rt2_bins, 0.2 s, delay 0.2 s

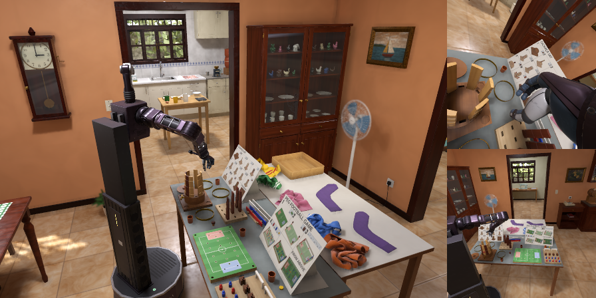R 340 -330 279, -5 2 -100, 98 19 -4, 27, tips 13 19 105, 20 59 105, 5 60 105, -9 34 56, -18 33 50. Base. Camera -905 -1555 1127, 70 61 -38, 65 -76 -2

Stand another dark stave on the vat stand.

0 130 87 112 126 125 92 170 128 128 128 128 128 128 128 128 128 128 128 128 128 128 128 128 128 128
